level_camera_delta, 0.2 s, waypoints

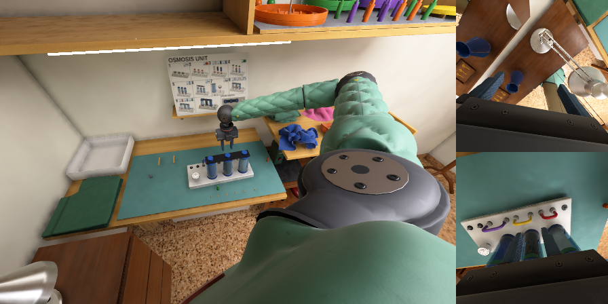R -2 677 676, 2 100 -8, 97 0 25, 38. L -642 325 -115, 0 100 0, 73 0 68, 110. Base. Head -43 46. Camera 839, 0 73 69, 100 0 0

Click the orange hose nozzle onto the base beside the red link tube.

R545483506500486497491 L500500500 B500500500 E501500
